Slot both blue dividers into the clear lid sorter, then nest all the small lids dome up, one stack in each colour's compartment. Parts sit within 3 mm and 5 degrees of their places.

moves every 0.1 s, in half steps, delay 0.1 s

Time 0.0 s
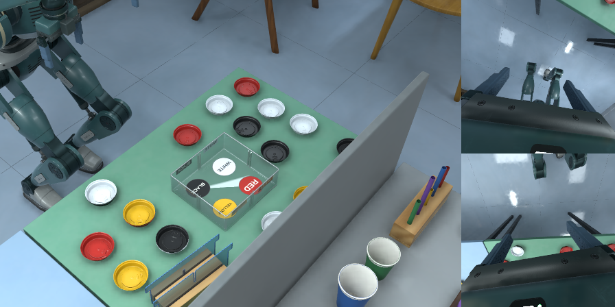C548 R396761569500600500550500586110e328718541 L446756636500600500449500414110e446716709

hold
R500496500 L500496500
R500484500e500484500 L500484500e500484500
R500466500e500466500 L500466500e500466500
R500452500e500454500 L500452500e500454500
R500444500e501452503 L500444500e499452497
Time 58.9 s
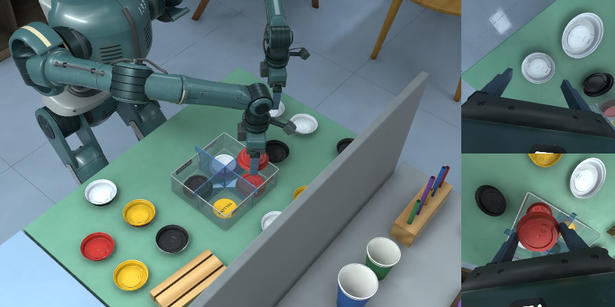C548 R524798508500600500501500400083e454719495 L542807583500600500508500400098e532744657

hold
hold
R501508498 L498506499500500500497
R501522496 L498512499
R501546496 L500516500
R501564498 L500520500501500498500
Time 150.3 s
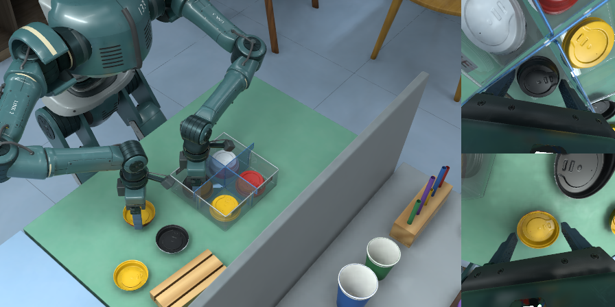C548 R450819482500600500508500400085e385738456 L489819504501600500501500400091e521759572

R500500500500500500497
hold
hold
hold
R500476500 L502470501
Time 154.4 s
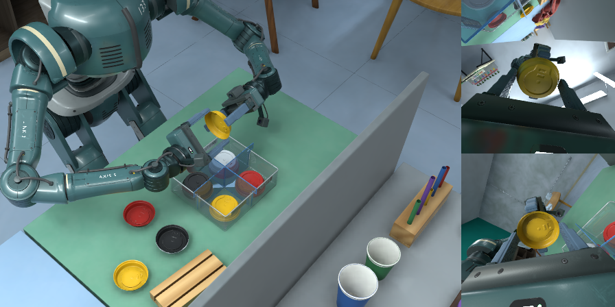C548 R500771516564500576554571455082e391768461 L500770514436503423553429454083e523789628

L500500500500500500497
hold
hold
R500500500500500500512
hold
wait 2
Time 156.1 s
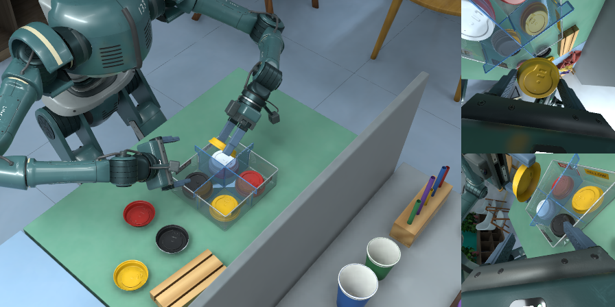C548 R476788499552560561526557422098e374748458 L504783503451566443521445419082e535767610

R439552461451500541500 L506534464542502461500
R439550461453500541500e512468496 L507530465542502461500
R437548460452500543500e518474496 L507530465543502459500
R437546460452500543500e523480495 L507530465543504459500
R439544461453500539500 L507528465540504463500
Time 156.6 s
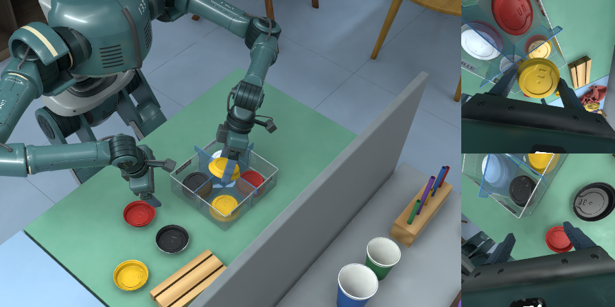C548 R460801489522594526511524404098e375739457 L506792494479595476505477403082e530752583

R445538463458500537500 L508522469537502466500
R458526474468500527500 L505516478528500473500
R481512487485500514500 L501508490513500487500
L503502497
hold
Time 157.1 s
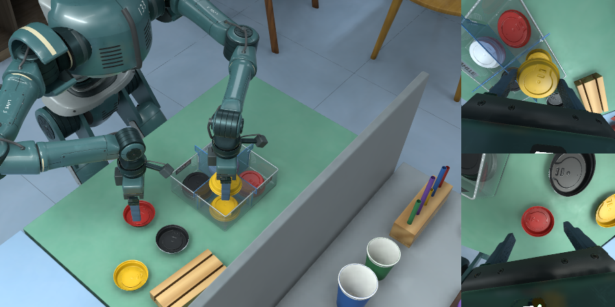C548 R450808482500600500508500400098e381738456 L507796488500600500501500400082e515744562

R499500502
R499502502500500500497 L498504499500500500500
R499508502 L498514499
R499514502 L498534499
R500516500 L498554499
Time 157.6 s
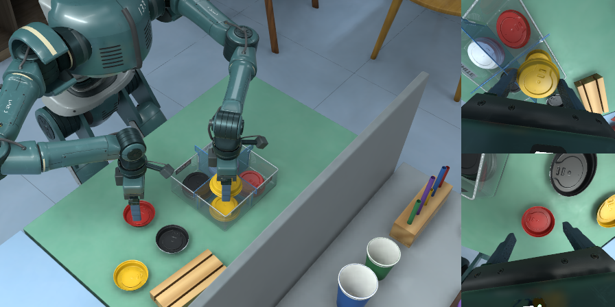C548 R450809482500600500508500400095e382738456 L507798488501600500501500400082e515745562

R500524500 L498570499
R500538500 L498578499
R499546502 L498574499
R500544500 L500562500
R500530500 L500544500
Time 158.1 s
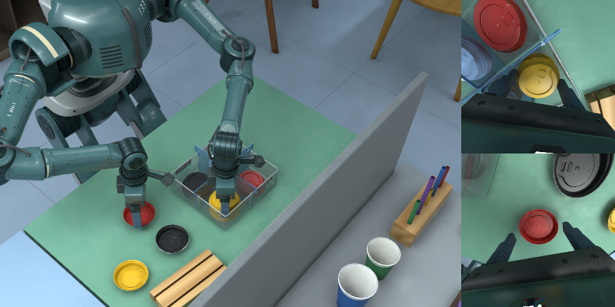C548 R450818482500600500508500400095e383741456 L507816488500600500501500400082e513753562

R500516500 L500526500
L500512500
hold
hold
R500500500500500500486 L500500500500500500503
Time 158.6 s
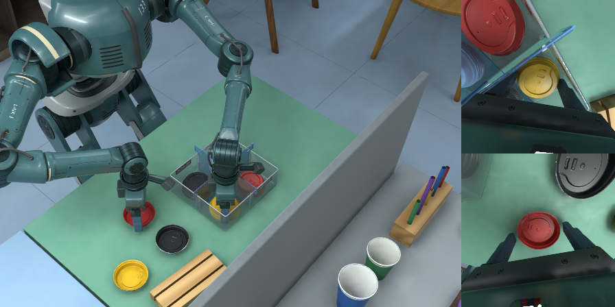C548 R450821482500600500508500400095e384743456 L507821488500600500501500400082e512756562

hold
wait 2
R500500500500500500497
hold
hold
R500486500 L500470500
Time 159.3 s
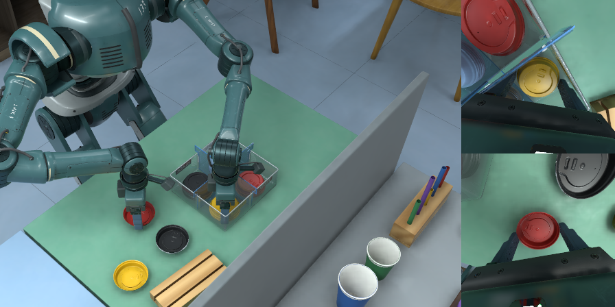C548 R450821482500600500508500400082e384743456 L507821488500600500501500400085e512756562

R502468501 L500438500
R508448507506500496500 L500408500
R516438514512500489500e483476501 L501396503499500502500
R529442520520500484500 L504394512493500508500
R539454528526498479500 L508408526484500516500
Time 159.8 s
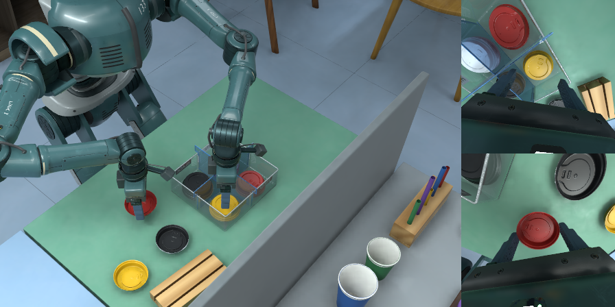C548 R452810484505600506508505400082e381740456 L507801488500600499501499400085e515748563

R546464532529500476500 L517438545472498527500
R547468530530500474500 L518462561463498536500
R546470532530500474500 L519474570457498541500
R546470532530500474500 L516476566456498542500
R547470530530500474500 L510474560456498542500
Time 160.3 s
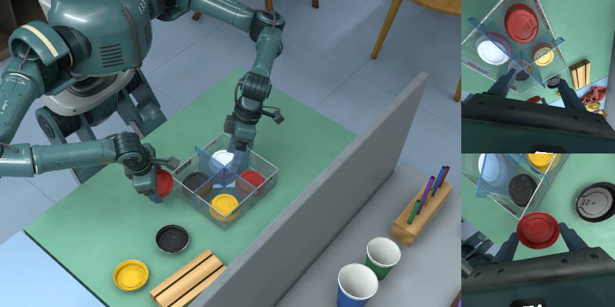C548 R464801492526592531512529405082e378740457 L511788502473591469506470405085e533749588

R545470530530500474500 L506472552456498542500
R544468532530500474500 L498470544457498541500
R542466531530500474500 L494470538457498541506
R542466531530500474500 L489468534456498542500
R545466530530500474500 L486468531456498542500
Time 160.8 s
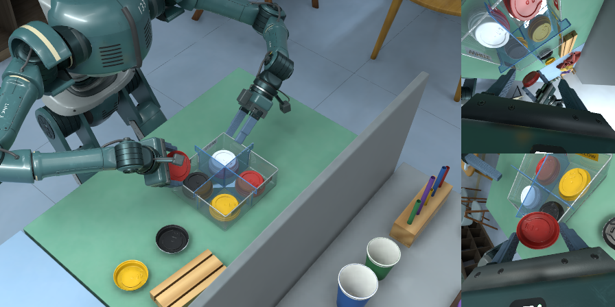C548 R475792500545572553521549416082e378744457 L511780514446557438525441423091e537764619

R545466530530500474500e513522500 L483466526457498541500
R543466529530500474500e515526501 L480466521457498541500
R541466528530500474500e512532502 L479468518460498539500
R541464528530500474500 L482472515464498532500
R543464529530500472500 L489484509479500520500
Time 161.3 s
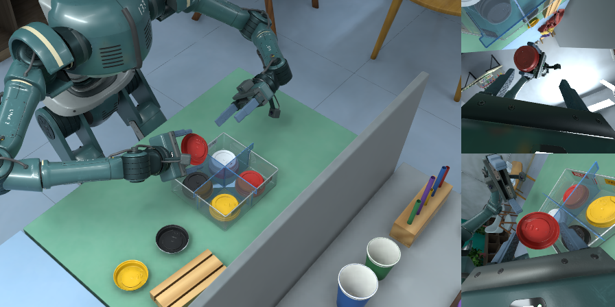C548 R487783508558544569534564431082e381751457 L506771520435509424550429449091e528781634

R542464526530502474500 L497494503491500508500
R540464526530502474500
R538464525530500474500
R535470522527500477500
R528474518521500482500
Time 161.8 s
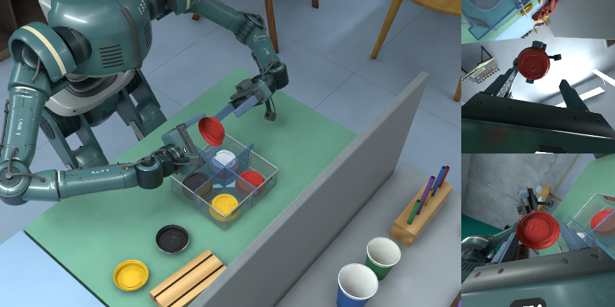C548 R497774515564510576549570449082e387764460 L505770521435500424554429455091e525786635

R515484511512500489500
R505494504
hold
hold
L489500488
L479502474503500499500
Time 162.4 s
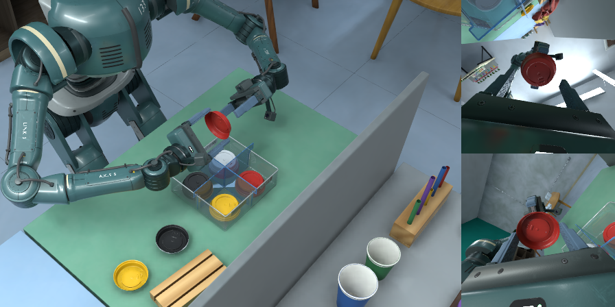C548 R500771516565500576554571454082e391771462 L505770521435500424554429454091e525786635

L473502468
L477500469503500499500
L484500480
L493500489
hold
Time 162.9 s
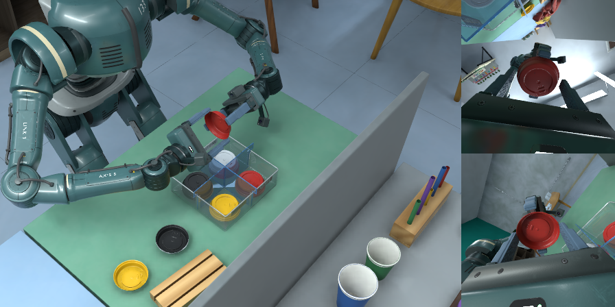C548 R500771516565500576554571454082e391770462 L500770514435502424553430453091e525786629

hold
L500500500500500500490
hold
hold
L500500500500500500497
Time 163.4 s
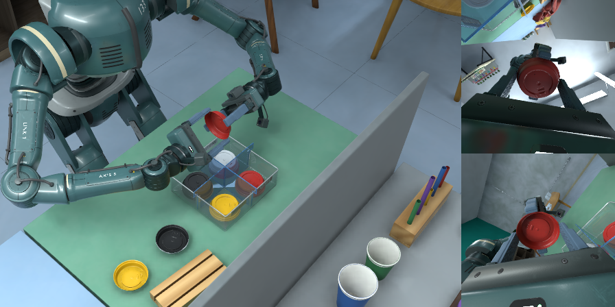C548 R500771516565500576554571454082e391770462 L500770514435502424553430453083e525786629

hold
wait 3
R500500500502500501512
hold
hold
hold
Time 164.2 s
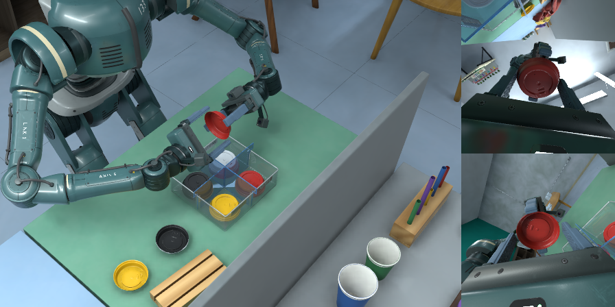C548 R500771516565500576554571454094e391771462 L500770514435502424553430453082e525786629

R489502488497500501500 L509504505504500495500
R470506465495500503500 L523512514513502487500
R458518442485500512504 L532522511525502477500
R457534431470500526500 L530530497536502468500
R462546429456500536500 L527536488542502461500
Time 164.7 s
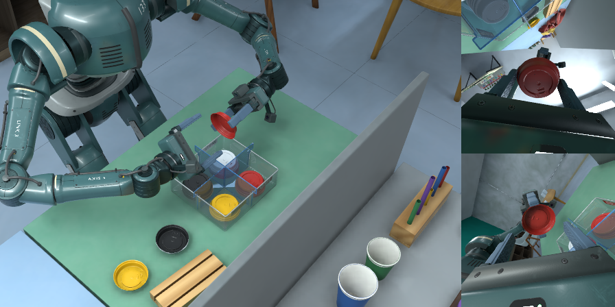C548 R494774508565509576549571449098e385767461 L504773516436519426544430444082e529781630

R468552432453500541500 L526538485543502459500
R473552436453500541500 L526538485543502459500
R473550436453500541500 L528536486543502459500
R471550436452500543500 L530536487543502459500
R471548436452500543500e523452493 L529534489542502461500
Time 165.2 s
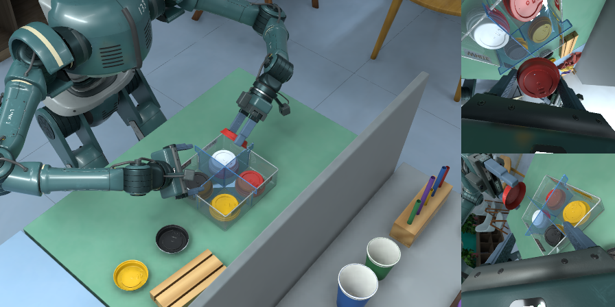C548 R486787491552560561526556422098e382750457 L511783512450566444520446418082e537765618

R471548434453500541500e534454494 L529534489543502459500
R469546433453500541500e535464497 L531532489543502459500
R467544434453500541500e539472498 L531530489543502459500
R469542435453500541500 L531528489543502459500
R471540436453500539500 L528528490540502461500
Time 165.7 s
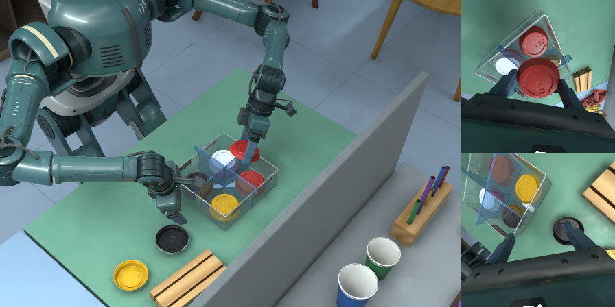C548 R478799473523594527511525404098e390740456 L520791509479595477505477403082e537751598

R471534440456500538500 L528524492537502464500
R479522455468500527500 L521516494527502475500
R490510480485498514500 L509506497513500487500
hold
R499500502500500500500
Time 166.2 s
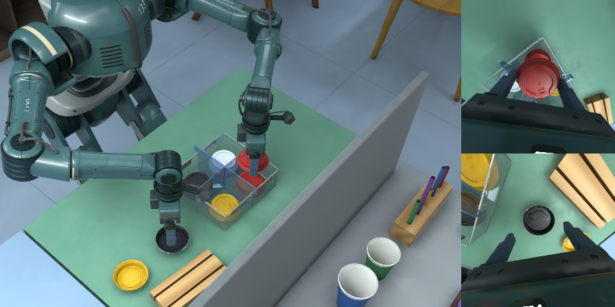C548 R473805462500600500508500400098e400737456 L525796508501600500501500400082e531745582

hold
L500500500
R500504500500500500497 L500506500
R500510500 L499514502
R501514498 L497532501500502500500
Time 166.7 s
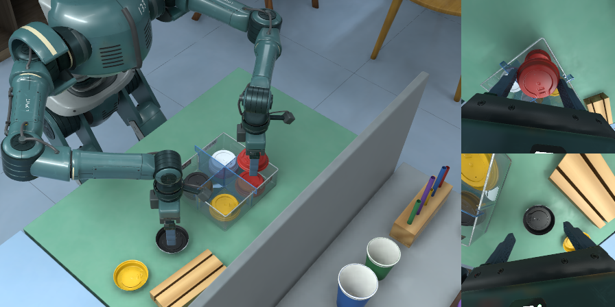C548 R473806462500600500508500400095e400737456 L525796508501600500501500400082e531745582

R501518498 L498550499
R501528498 L500566500
R499544497 L500572500
R498550499 L500570500
R500546500 L498558499
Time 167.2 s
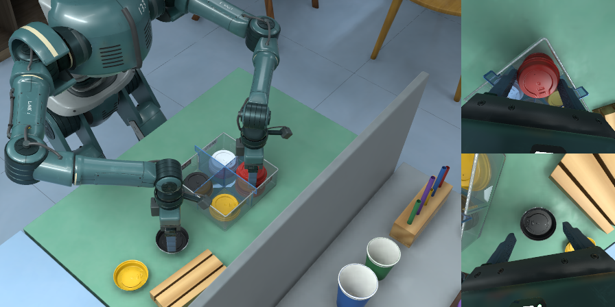C548 R473814462500600500508500400095e401740457 L525811508501600500501500400082e530751582

R502532501 L499542502
R500516500 L500524500
R500506500 L500512500
hold
hold
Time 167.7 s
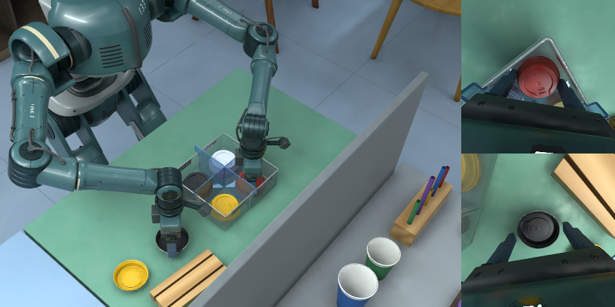C548 R473819462500600500508500400095e402743457 L524819508501600500501500400082e529756582

R500498500500500500486 L500498500500500500503
hold
hold
L500500500
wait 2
R500478500 L500472500
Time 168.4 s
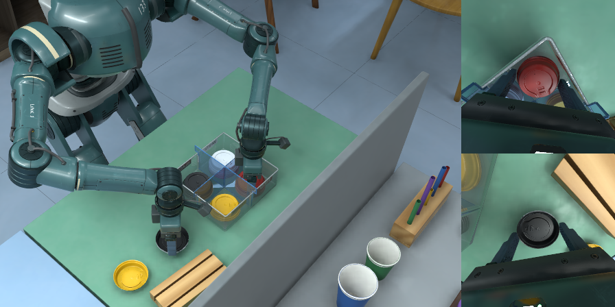C548 R473819462500600500508500400083e402743457 L524819508501600500501500400085e529756582

R503452503503500497500 L500440500
R511424518512500489500 L502410501
R517416537521500482500e473472498 L500400500499500502506e506476502
R525422551530500474500 L493402502490500511500e516462520
R531436559535500470500 L487418508480498521500
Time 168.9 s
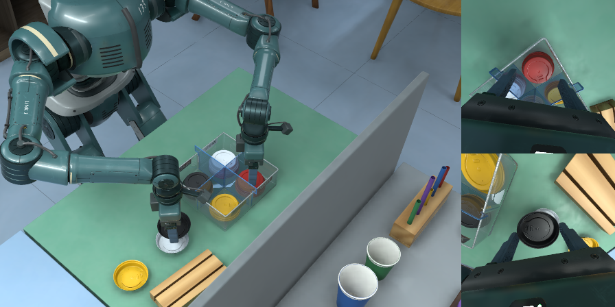C548 R475806466507599508508507401083e398738456 L524803508500600499500499400086e531750583

R534450564538500468500 L482442511469498530500
R534458564540500467500 L475464513460498537500
R534462564540498467500 L472474514457498541500
R532462563539500464500 L472474514457498541500
R532464563539500464500 L472472514457498541500
